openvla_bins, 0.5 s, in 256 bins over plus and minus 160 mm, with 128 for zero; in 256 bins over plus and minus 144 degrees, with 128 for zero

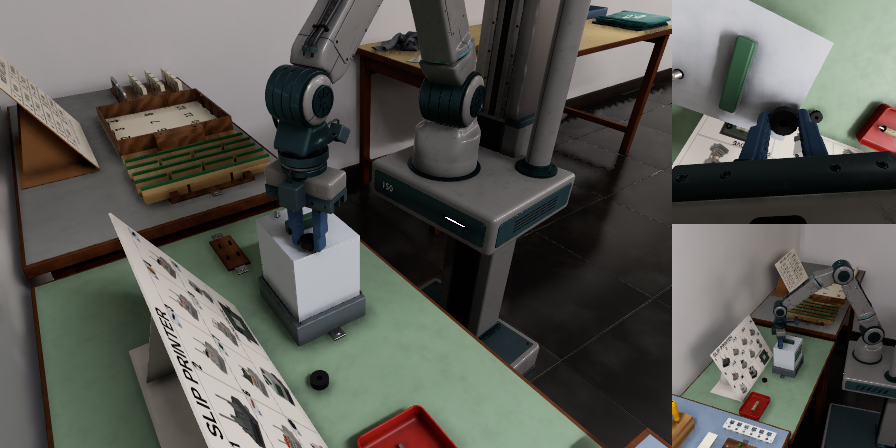R -42 23 719, 2 84 55, 87 26 -42, 29. Base. Camera 610, -2 -83 -55

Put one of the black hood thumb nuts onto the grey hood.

128 127 128 129 173 157 43 128 128 128
